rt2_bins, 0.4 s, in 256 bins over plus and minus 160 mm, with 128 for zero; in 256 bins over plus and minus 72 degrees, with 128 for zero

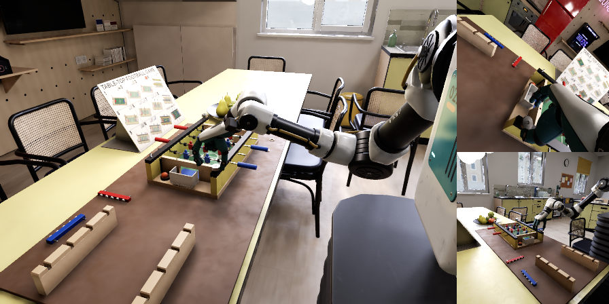R 488 -395 871, 5 0 -100, 100 -5 5, 55, tips 15 11 124, 24 81 125, 6 81 125, -10 40 66, -21 39 59. Base. Camera 206 313 1286, 27 -85 -45, -95 -31 0

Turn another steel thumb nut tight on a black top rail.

0 121 132 128 128 130 188 167 129 137 127 127 123 128 128 123 128 128 128 125 128 128 125 128 128 128
